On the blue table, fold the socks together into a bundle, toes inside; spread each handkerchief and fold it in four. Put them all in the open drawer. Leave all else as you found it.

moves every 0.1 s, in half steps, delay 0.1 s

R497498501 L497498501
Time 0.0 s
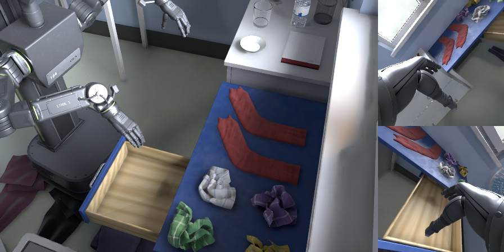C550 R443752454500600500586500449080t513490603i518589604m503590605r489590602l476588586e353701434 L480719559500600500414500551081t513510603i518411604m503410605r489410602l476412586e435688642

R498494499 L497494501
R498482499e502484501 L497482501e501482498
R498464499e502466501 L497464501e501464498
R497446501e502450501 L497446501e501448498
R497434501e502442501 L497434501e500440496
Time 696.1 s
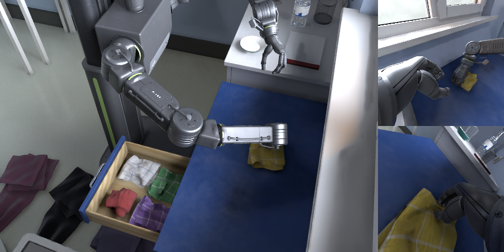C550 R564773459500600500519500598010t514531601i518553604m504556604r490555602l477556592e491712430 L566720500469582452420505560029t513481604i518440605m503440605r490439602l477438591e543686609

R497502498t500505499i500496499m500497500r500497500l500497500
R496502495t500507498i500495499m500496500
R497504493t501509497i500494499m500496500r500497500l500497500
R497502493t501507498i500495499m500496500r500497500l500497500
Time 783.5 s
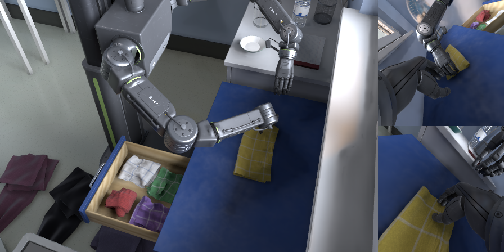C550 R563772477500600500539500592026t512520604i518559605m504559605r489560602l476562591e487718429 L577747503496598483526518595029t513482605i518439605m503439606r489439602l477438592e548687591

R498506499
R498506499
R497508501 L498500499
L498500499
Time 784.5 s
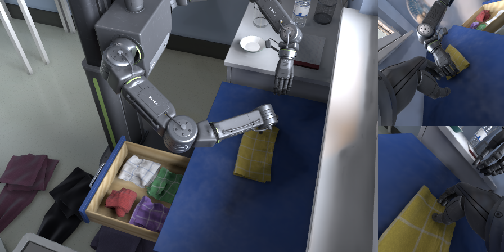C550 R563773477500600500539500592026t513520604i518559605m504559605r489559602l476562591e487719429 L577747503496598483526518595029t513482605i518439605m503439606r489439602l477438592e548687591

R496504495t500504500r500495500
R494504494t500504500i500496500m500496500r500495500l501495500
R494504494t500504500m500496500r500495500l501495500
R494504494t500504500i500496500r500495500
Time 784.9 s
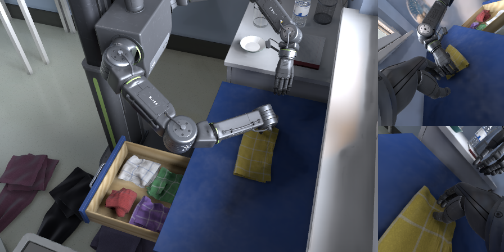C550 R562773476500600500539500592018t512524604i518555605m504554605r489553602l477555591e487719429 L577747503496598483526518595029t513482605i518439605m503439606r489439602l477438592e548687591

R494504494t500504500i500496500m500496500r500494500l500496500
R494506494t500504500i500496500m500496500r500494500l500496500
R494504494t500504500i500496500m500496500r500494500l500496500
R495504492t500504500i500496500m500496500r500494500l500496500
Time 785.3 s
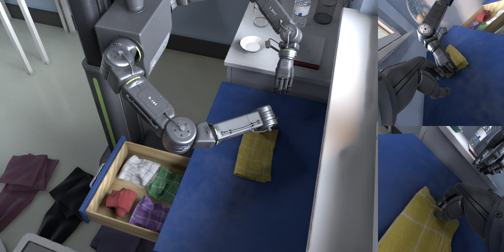C550 R562773475500600500539500592009t512528604i518550605m504549605r489546602l477549591e486719428 L577747503496598483526518595029t513482605i518439605m503439606r489439602l477438592e548687591

Rt500504500i500496500m500496500r500494500l500496500
R498506496t500504500i500496500m500496500r500494500l500496500
Rt500504500i500496500m500496500l500496500
Rt500505500i500496500m500495500l500496500
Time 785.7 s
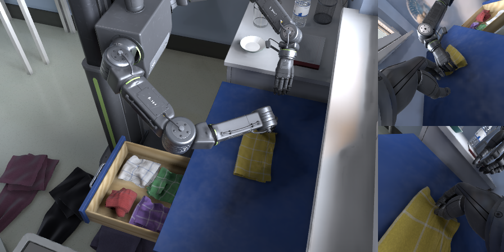C550 R562773474500600500539499592002t513531605i518546605m503546605r489539603l477545591e486719428 L577747503496598483526518595029t513482605i518439605m503439606r489439602l477438592e548687591

Rt500506500i500495500m500495500l500496500
Rt500502499i500495499m500500499
Ri500494498m500500499
Rt500510497i499496499m500497499
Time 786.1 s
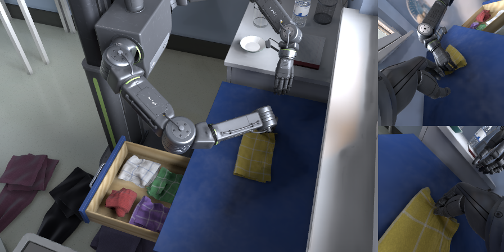C550 R562773475500600500539499592001t513531606i518544606m503545606r489538603l477540591e486719428 L577747503496598483526518595029t513482605i518439605m503439606r489439602l477438592e548687591

Rt501519494i499492497m500494498
R496506500t502526490i499488495m501492497
Rt502527489
Ri498487494m501492496
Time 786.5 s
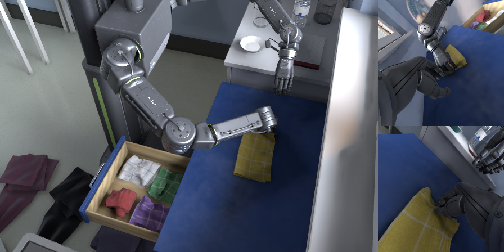C550 R562773474500600500539500592000t513532606i520544606m504545606r489538603l477540591e486719428 L577747503496598483526518595029t513482605i518439605m503439606r489439602l477438592e548687591

Rt502527489
R497500498i494488495
R495490497
R495476492504500498500i496486494m500491496
R494460487508500498500
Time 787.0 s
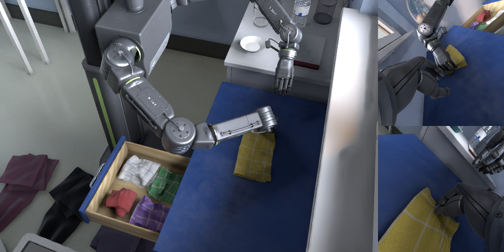C550 R562772474500600500539500592000t512533606i516545606m504545606r489538603l477540591e485719428 L577747503496598483526518595029t513482605i518439605m503439606r489439602l477438592e548687591

R491450480512500496500
R489448477516500493500t504526489
R490456475516500493500
R490466478513500494500
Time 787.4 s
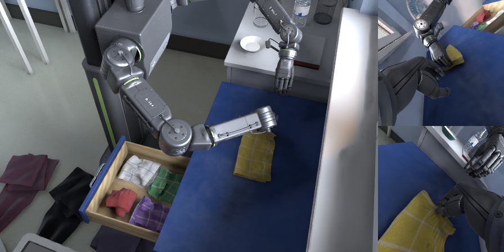C550 R561766471502600506539494592000t511533605i515546606m504545606r489538603l477540591e482717425 L577747503496598483526518595029t513482605i518439605m503439606r489439602l477438592e548687591

R494478482509500496500
R496488491
hold
hold
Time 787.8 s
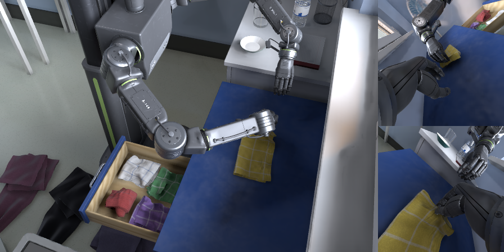C550 R560761468505599512539487591000t511533605i515546606m503545606r489538603l477540591e479717422 L577747503496598483526518595029t513482605i518439605m503439606r489439602l477438592e548687591

R497498501
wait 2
R496492495501500498500 L497498498
R494484487504500498500 L493498496
R489472472509500496500 L490500489
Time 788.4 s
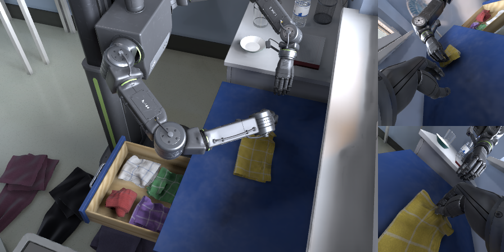C550 R560761468505599513539486591000t511533605i515546606m503545606r489538603l477540591e479717422 L577747503496598483526518595029t513482605i518439605m503439606r489439602l477438592e548687591

R486466458513500494500 L485500482497500501500
R481468446519500493500 L483502471496498502500
R478476440522500490500 L479502461493498503500
R478486437525500490500e464508482 L476506455492500502500
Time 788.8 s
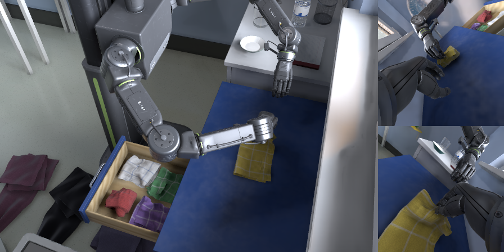C550 R557756461509598520538478590000t511533605i515546606m503545606r489538603l477540591e475717419 L575748499495598482526519595029t513482605i518439605m503439606r489439602l477438592e548687589

R477492434525500490500 L473508448492500502500
R478500437522500490500 L471510444493500500500
R480510441520500491500 L470512442494500501500
R482518445517500492500 L470514442494500501500
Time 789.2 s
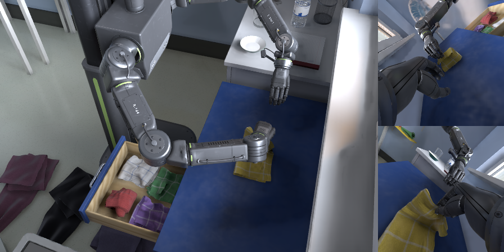C550 R554754451514593534537463586000t511534605i515546606m503545606r489538603l477540591e469719416 L571749490494597478526523594029t513482605i518439605m503439606r489439602l477438592e548689585

R483524447516500493500 L472516443494500501500
R483526452515500495500 L471520444494500501500
R485528456513500494500 L472522445494500501500
R485534460513500494500 L471524444493500500500
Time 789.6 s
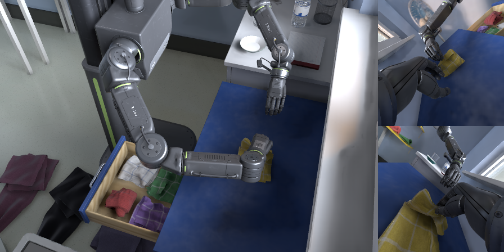C550 R552758443518589542535454582000t511534605i515546606m503545606r489538603l477540591e466722417 L566752481493597475526526593029t513482605i518439605m503439606r489439602l477438592e548692578

R485538463513500494500 L472524445493500500500
R486540466512500496500 L474526447493500500500
R488540469512500496500e521512515 L474528447494500501500
R491536476509500496500e526498511 L478526456
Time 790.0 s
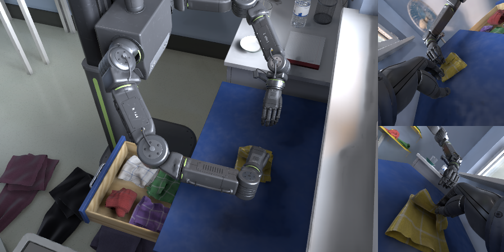C550 R550764436521585549533447578000t511534605i515546606m503546606r489538603l477540591e467726418 L562756471492596472526529592029t513482605i518439605m503439606r489439602l477438592e548696570

R494528482508500495500e526486507 L482522465497500501500
R496516491i502484494e520484503 L489512479
Re513488501
R498500499
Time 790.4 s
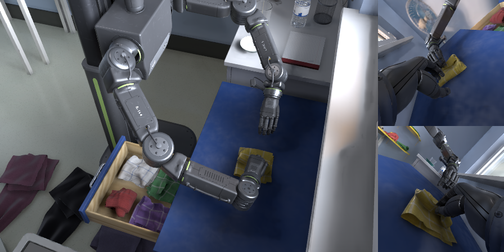C550 R549769433523582553532443575000t512534605i518546607m503546607r489538603l477540591e470725419 L559760465492595471525530592029t513482605i518439605m503439606r489439602l477438592e546700564

hold
Rt502527489m500489495
hold
hold
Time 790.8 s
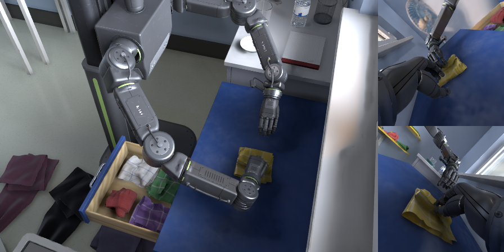C550 R549769433523582552532443576000t512533606i522544606m502546607r489538603l477540591e470724419 L559760465492595471525530592029t513482605i518439605m503439606r489439602l477438592e546701564

hold
R499496506i495486494 L498498503
hold
Rt504527489 L500498504
R498498503
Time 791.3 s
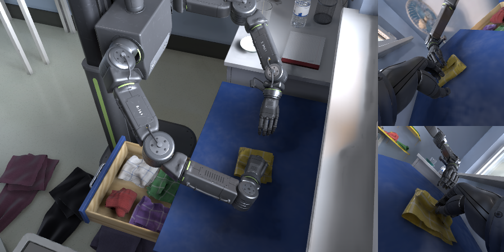C550 R549769433523582552532443576000t509534605i515545606m501544607r489538603l477540591e470724419 L559760465492595471525530592029t513482605i518439605m503439606r489439602l477438592e546700564

hold
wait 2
L495500497497500501500t500495500i500505500m500505500r500505500l500503500
L492504490494500501500m500506500
L490510482492498502500t500495500i500506500m500506500r500505500l500504500
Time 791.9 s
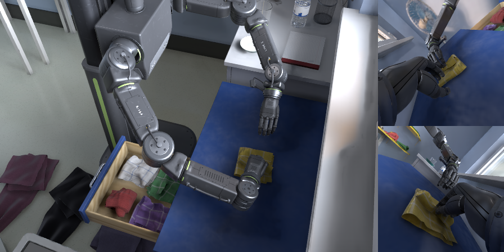C550 R549769433523582552532443576000t509534605i514545606m501545607r489538603l477540591e470724419 L559760465492595470525531592025t513480605i518442606m503442606r489442602l477439592e546701564

L489514477489498503500t500495500i500506500m500506500r500506500l500504500
L488516474489498503500t500496500i500506500m500506500r500506500l500505500
L486518473487500502500t500496500i500506500m500506500r500506500l500506499
L486520473487500502500t500495500i500506500m500506500r500506500l500506499
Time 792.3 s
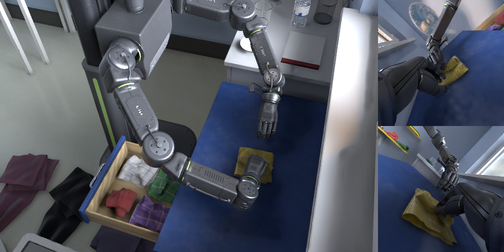C550 R549769433523582552532443576000t509534605i514545606m501545607r489538603l477540591e470724419 L557763461490593465524536590012t513474605i518449606m503449606r489449602l477445592e545705562

L486522473486500503500t500495500i500506500m500506500r500506500l500506500
L487522475486500503500t500495500i500506500m500506500r500506500
L487522475486500503500t500495500i500505500r500505500l500504500
L488524478489500503500t500495500i500504499m500503499l500506500
